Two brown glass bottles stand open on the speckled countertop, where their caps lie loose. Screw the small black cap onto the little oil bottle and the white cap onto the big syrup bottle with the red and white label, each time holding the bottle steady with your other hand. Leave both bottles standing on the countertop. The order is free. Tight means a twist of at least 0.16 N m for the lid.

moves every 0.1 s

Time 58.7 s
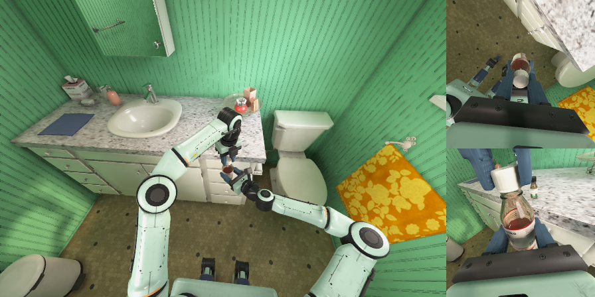C549 R503655351438526574577500564052e604630271 L504634348500600500591500541031e456591293

L499500499499568500500
L499500499499569500500
L499500499500569501500
L499501499500568501500
L500501499500568501500
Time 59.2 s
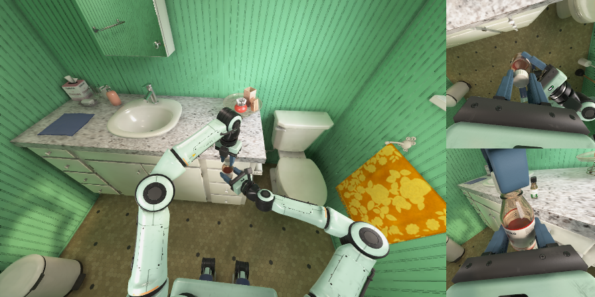C549 R503655351438525574577500564052e604630271 L505634348501600500582500443031e455594295

L499501499499568501500
L499501500500568501500
L499501500500568501500
L499501500500568501500
L499501500500569501500
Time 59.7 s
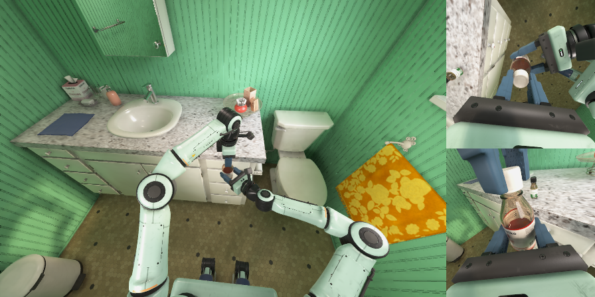C549 R503655351438525574577499564052e604630271 L504634348501600500494500400031e454596297

L499501500500569501500
R500499500499500500500 L499501500500569501500e499509506
L500501499500568501500
L500501499500568500500e500503502
L500501499500568500500
